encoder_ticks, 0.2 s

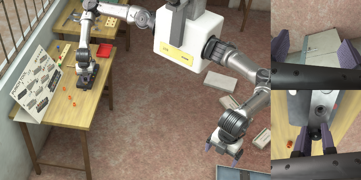R joints 28 85 -59 119 -110 66 166, 337 -454 73, 0 0 -100, -78 63 0, 22. L joints 123 53 -118 63 108 -98 6, 577 511 436, 0 0 -100, 0 100 0, 94. Torso joints 365. Base. Camera 1327 685 1428, -57 -44 -70, -62 78 2
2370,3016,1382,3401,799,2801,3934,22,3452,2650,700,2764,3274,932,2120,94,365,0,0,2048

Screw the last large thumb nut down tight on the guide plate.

2370,3016,1382,3400,799,2801,3933,37,3452,2650,700,2764,3274,932,2120,94,365,0,0,2048
